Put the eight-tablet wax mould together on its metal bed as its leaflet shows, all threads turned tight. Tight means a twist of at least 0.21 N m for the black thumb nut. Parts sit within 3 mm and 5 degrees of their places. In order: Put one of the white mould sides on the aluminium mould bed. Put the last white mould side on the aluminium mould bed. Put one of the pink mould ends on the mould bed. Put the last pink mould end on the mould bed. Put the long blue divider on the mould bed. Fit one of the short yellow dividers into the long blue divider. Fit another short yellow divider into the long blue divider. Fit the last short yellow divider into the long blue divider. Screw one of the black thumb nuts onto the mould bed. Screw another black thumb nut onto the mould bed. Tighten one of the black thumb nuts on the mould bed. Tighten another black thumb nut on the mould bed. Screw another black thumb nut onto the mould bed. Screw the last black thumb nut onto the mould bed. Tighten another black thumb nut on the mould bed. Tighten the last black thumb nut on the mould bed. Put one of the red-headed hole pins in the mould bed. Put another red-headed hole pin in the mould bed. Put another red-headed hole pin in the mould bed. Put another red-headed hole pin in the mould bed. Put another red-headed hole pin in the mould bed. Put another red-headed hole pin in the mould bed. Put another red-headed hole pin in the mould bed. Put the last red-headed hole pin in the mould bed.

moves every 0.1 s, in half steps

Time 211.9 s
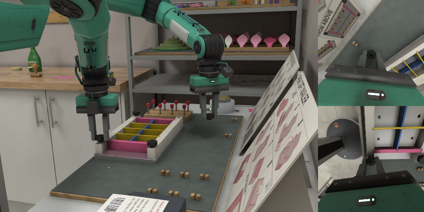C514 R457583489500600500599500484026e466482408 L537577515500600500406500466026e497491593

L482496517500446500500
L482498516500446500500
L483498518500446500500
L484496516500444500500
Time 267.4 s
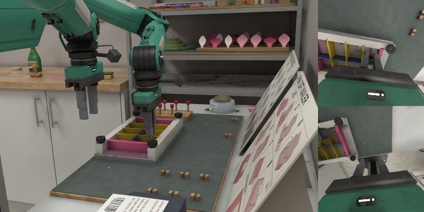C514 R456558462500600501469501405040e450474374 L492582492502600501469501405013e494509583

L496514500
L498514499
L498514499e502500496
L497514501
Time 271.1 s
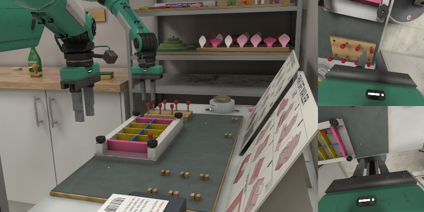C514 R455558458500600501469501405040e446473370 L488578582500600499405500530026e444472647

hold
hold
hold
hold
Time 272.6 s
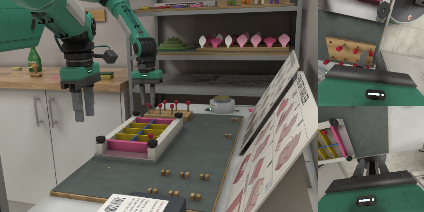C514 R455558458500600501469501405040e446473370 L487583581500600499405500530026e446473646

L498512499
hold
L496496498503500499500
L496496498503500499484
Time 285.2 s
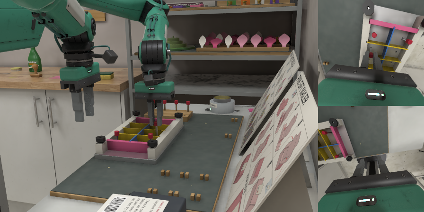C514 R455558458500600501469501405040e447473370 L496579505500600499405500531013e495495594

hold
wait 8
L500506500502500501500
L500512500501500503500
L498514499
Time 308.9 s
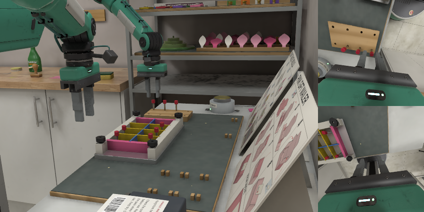C514 R454558458500600501469501405040e446473370 L492578594500600499405500531027e439469649

L498498512
hold
hold
hold
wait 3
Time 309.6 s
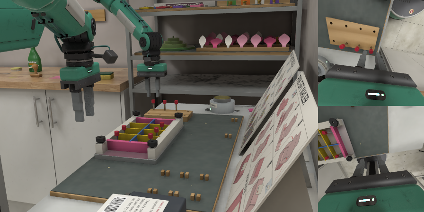C514 R455558458500600501469501405040e446473370 L492578596500600499405500530027e438468649

L496512498
L496526498
L496526498
L498520499
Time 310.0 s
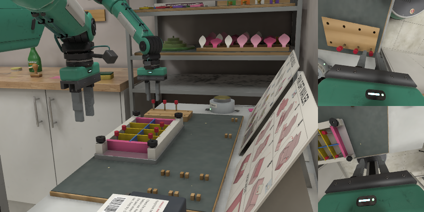C514 R455558458500600501469501405040e446473370 L492582595500600499405500531027e440470648

L496512500
L496502498
hold
L499496497501500498483
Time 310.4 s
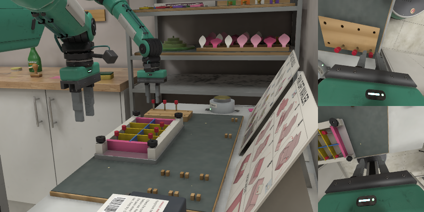C514 R455558458500600501469501405040e446473370 L492584596500600500405500530027e441470648

hold
L498498499500500500500
hold
L498496499
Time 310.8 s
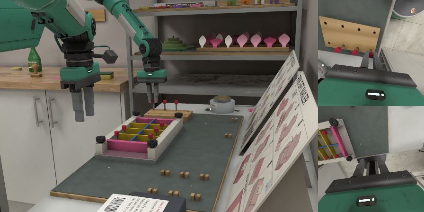C514 R455558458500600501469501405040e446473370 L492584596500600500405500530013e441470648

L498486499
L496470498
L496444495
L493424487
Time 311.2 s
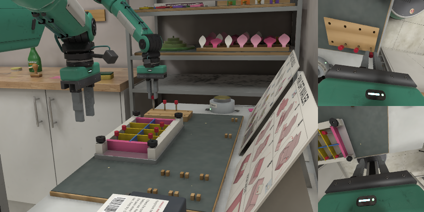C514 R455558458500600501469501405040e446473370 L492577595500600500405500530013e438468649

L486428458
L479448425
L476474405
L474492397
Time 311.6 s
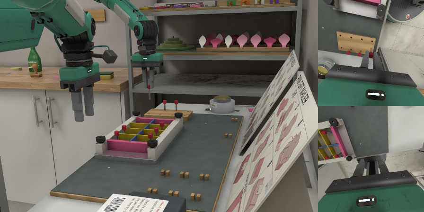C514 R454558458500600501469501405040e446473370 L488566581500600500405500530013e440469648

L473498394e578532469
L471498393e585530460
L471498393e590532451
L469500394e591534445
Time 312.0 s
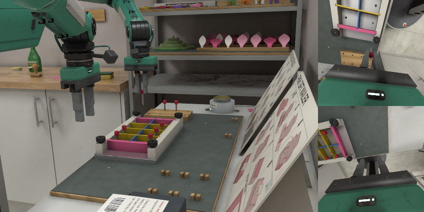C514 R455558458500600501469501405040e447473370 L483566558500600500405500530013e457475640

L470498395
L472500396
L473510399
L474524409
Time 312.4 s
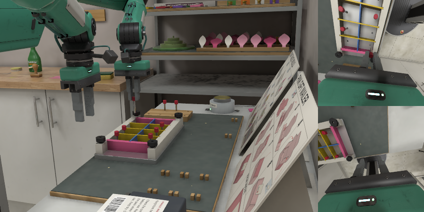C514 R455558458500600501469501405040e447473370 L477567536500600500405500530013e476485624

L482542436
L490552467
L494544490
L496528498e507506492
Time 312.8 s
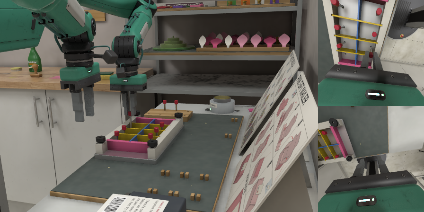C514 R455558458500600501469501405040e447473370 L475577527500600500405500530013e483493615

L497512501e505500496
L498502499
hold
hold
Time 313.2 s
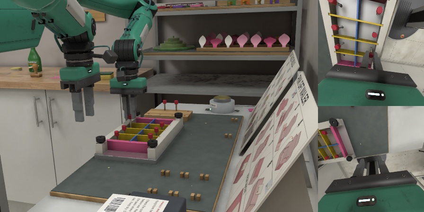C514 R455558458500600501469501405040e447473370 L475579527500600500405500530013e483493614

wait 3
L498504499
L498512499
L498514499
L497514501
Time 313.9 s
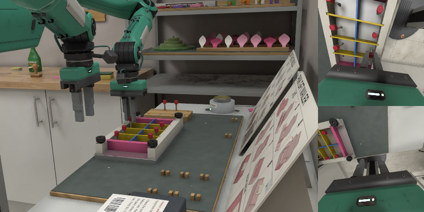C514 R455558458500600501469501405040e447473370 L475581527500600500405500530013e483494613

L498514499
L498512499
L498506499
hold
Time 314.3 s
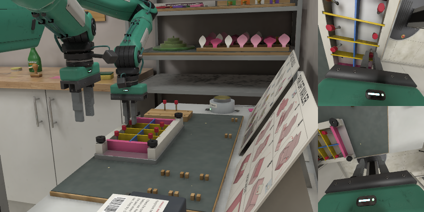C514 R455558458500600501469501405040e447473370 L475584527500600500405500531013e483496613

hold
hold
L497496501500500500517
hold
hold
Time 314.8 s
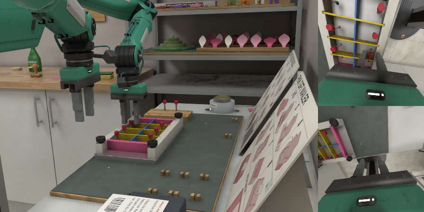C514 R455558458500600501469501405040e447473370 L475584527500600500405500531030e483496613

hold
hold
L498488499
L501478503
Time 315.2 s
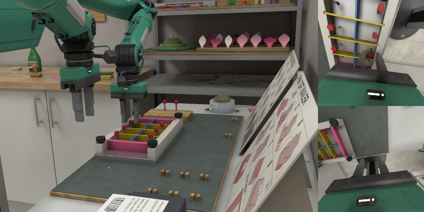C514 R455558458500600501469501405040e447473370 L475582527500600500405500531030e483495613

L514472524
L531472548
L542482570
L551492582500500500497
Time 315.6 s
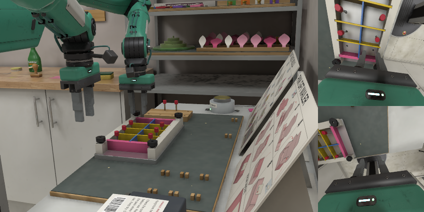C514 R455558458500600501469501405040e447473370 L482578539500600500405500531029e477488623

L556496585
L555498584e456464544
L554498586e459464537
L555496584
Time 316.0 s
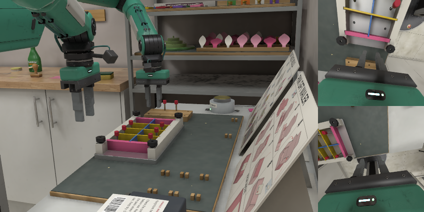C514 R455558458500600501469501405040e447473370 L495578558500600500405500531027e466480634

L553498583
L554498586
L554496586
L552496580
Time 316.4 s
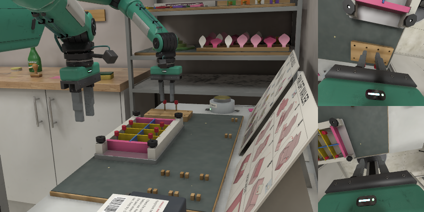C514 R455558458500600501469501405040e447473370 L507577577500600499405500531027e458476640

L544498569
L534498555
L523496537
L512496520
